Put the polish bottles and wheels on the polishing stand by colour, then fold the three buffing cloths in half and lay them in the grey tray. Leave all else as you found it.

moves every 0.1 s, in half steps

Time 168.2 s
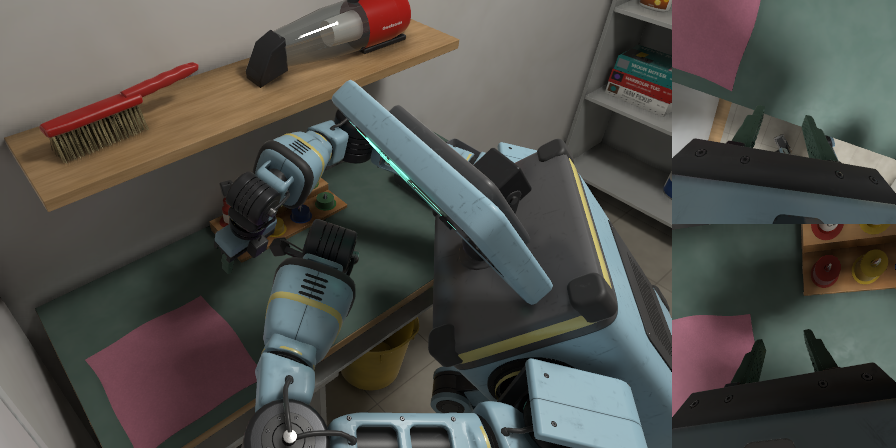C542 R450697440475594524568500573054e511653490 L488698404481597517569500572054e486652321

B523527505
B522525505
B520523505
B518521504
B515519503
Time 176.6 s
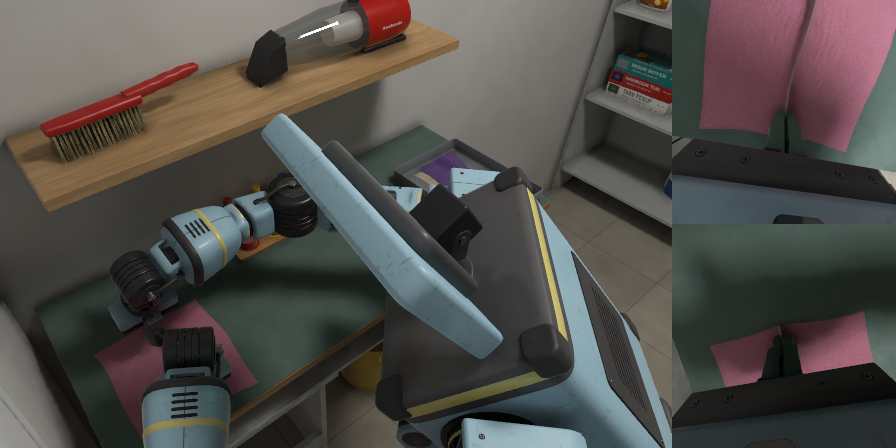C542 R408719416482595524578499562002e481666447 L440720376484597520579500561002e468668290

R499480501 L500478500
R500470500 L500470500
R500466500 L501468499
R501466499 L501464499
R501460499501500501500 L503458497
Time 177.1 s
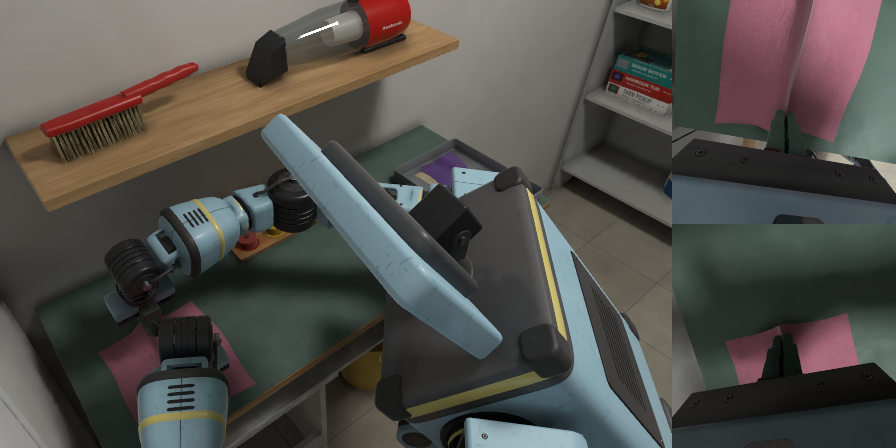C542 R408712416482595524578499562002e481662447 L440712376484597520579500561002e468664290

R503452497503500503500 L504452496
R504450496504500504500 L506450497
R504450496 L504450496
R506450497504500502500 L506450495
R506450497506500503500 L506450495
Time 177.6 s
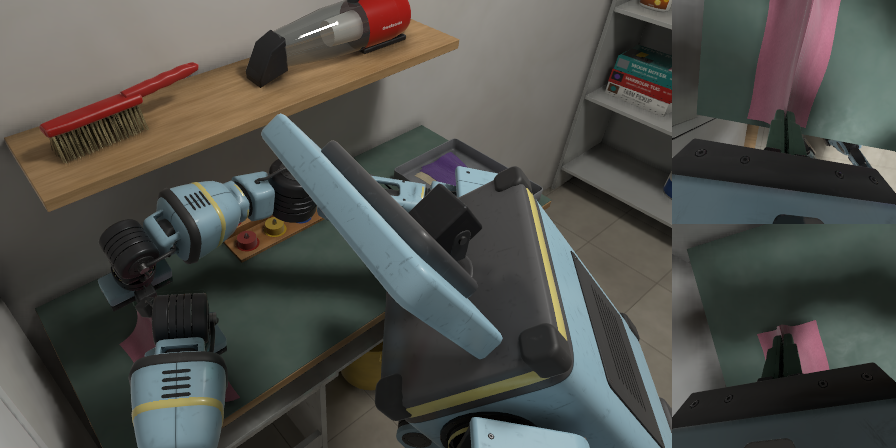C542 R409698415479594527578499562002e482655446 L441699375484597520579500561002e469657290

R507448493 L507448493
R507446493504500504500 L512446492e507470493
R510446493506500503500 L510444491e509464495
R510448493506500503500 L510448491
R506458495 L507458493
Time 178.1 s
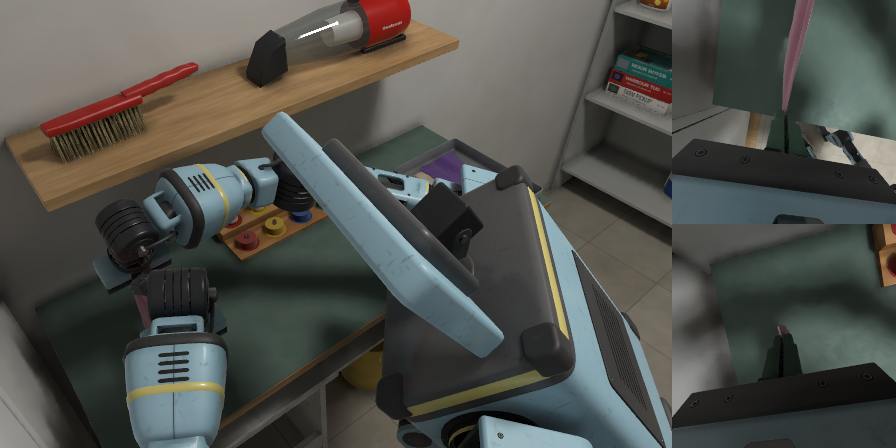C542 R411683413476592531578499563002e483646444 L443684373484597520579500561002e470649289

R504470496501500501500 L506470495
R501484499501500501500 L504484499
hold
hold
hold
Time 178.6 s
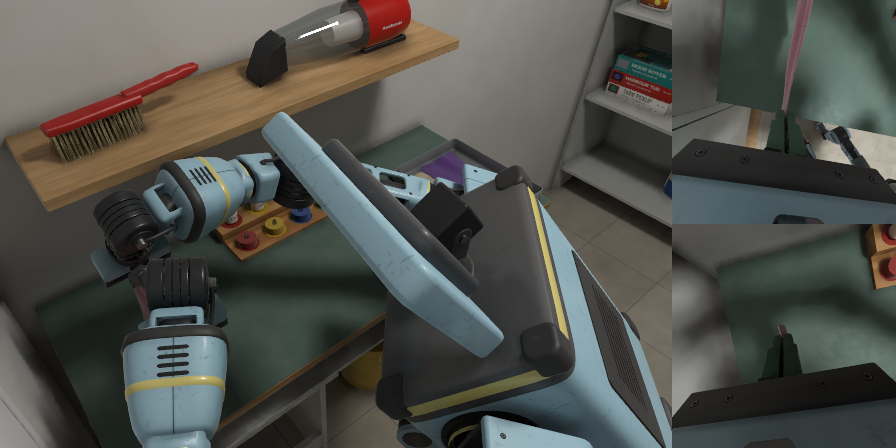C542 R412679413476592531578499563002e484644443 L444680372484597520579500561002e471647289

hold
hold
hold
hold
hold
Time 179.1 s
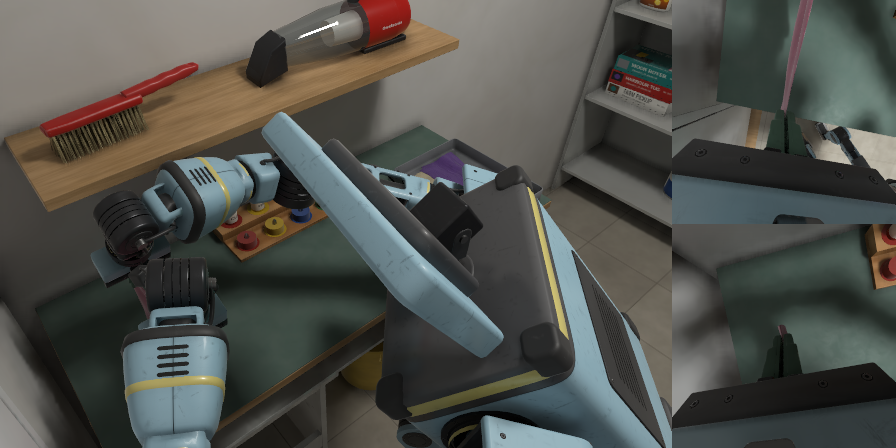C542 R412679413476592531578499563002e484644443 L444680372484597520579500561002e471647289

hold
hold
hold
hold
hold
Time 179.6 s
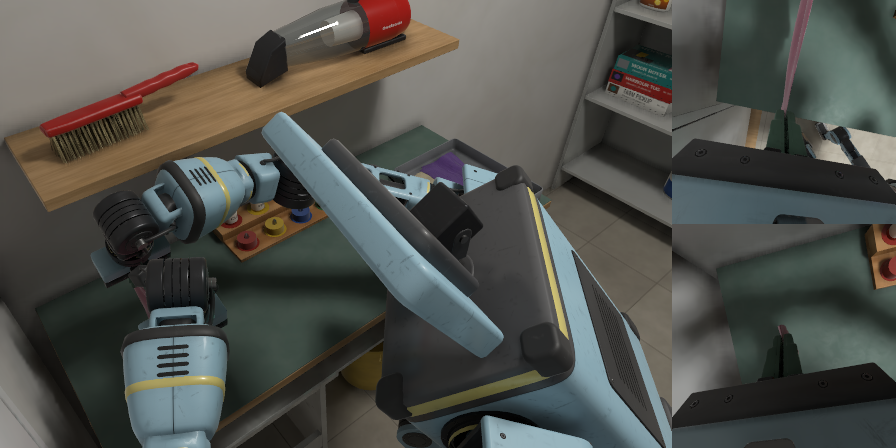C542 R412679413476592531578499563002e484644443 L444680372484597520579500561002e471647289

hold
hold
hold
hold
hold
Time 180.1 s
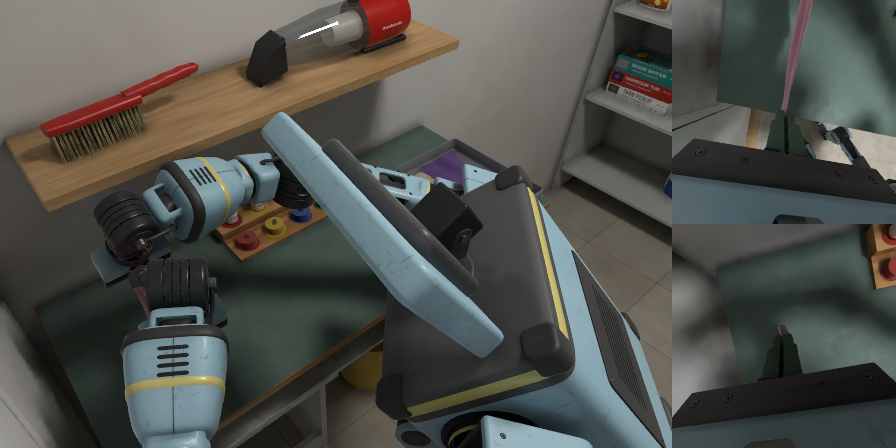C542 R412679413476592531578499563002e484644443 L444680372484597520579500561002e471647289

B499499500
B498498500
R501500501 B495496500
B492493500
B489490500
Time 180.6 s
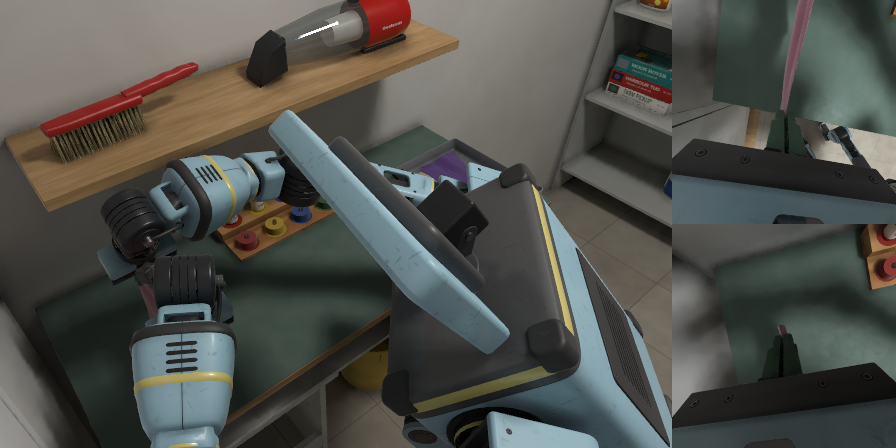C542 R415679414476592531578499563002e486644445 L447680374484597520579500561002e473647291

L503498500500500500500 B487487500
B484485500
B482482500
B479480500
B477478500
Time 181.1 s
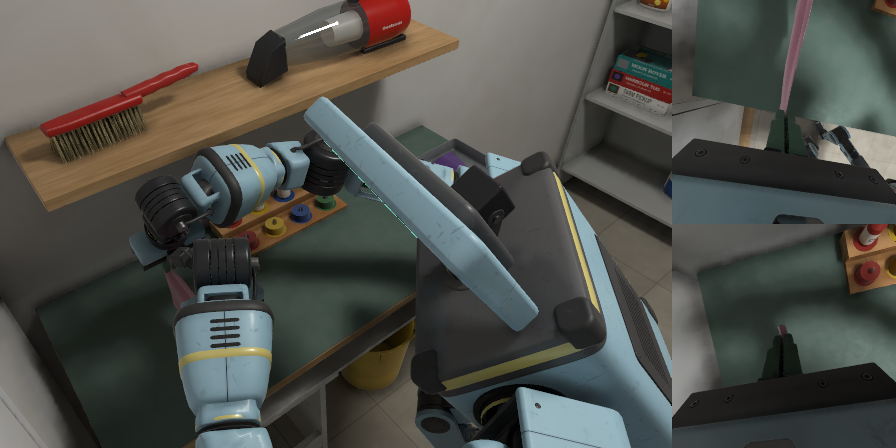C542 R426680423476592531578499563002e496644452 L458680382484597520579500561002e483648298

B475476500
B473474500
L500500500 B470472500
B468471500
B466469500
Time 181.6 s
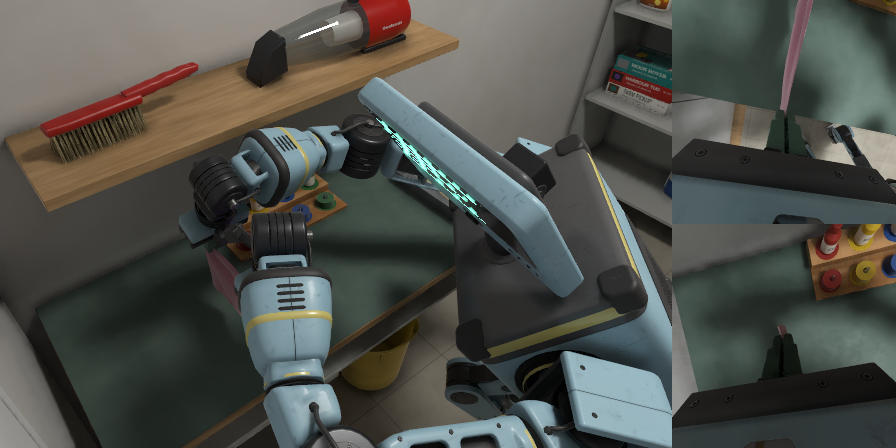C542 R444679436476592531578499563002e513644465 L476680395484597520579500561002e500648311

B465467500
B464466500
B462465500
B461463500
B460462500
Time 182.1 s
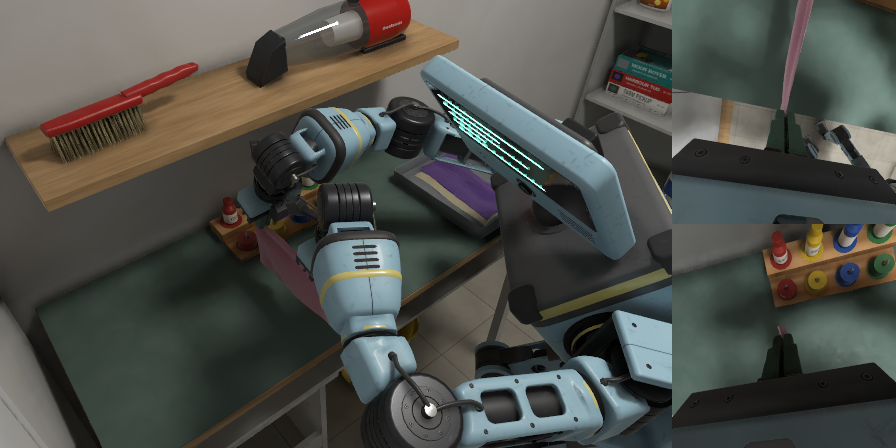C542 R467679452476592531578499563002e536644481 L499680412484597520579500561002e523648327

B459462500
B459461500
B458460500
B458460500
B458461499
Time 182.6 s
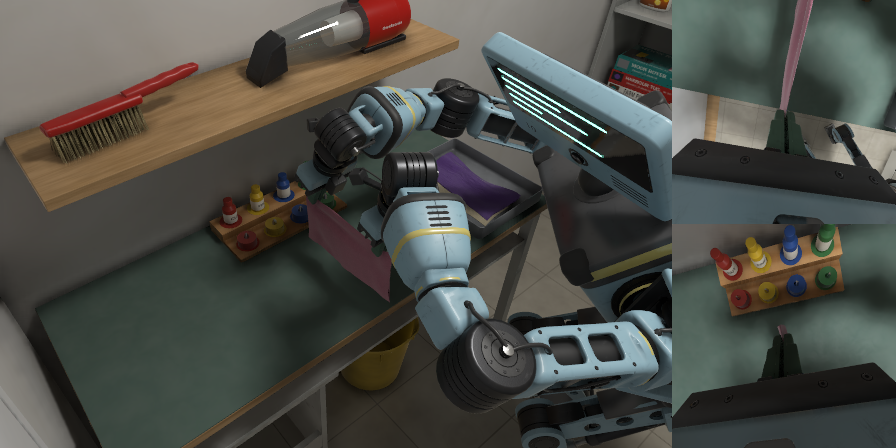C542 R492679471476592531578499563002e561644500 L524680431484597520579500561002e548648346

B458461500
B458461500
B458461500
B459461500
B460462500
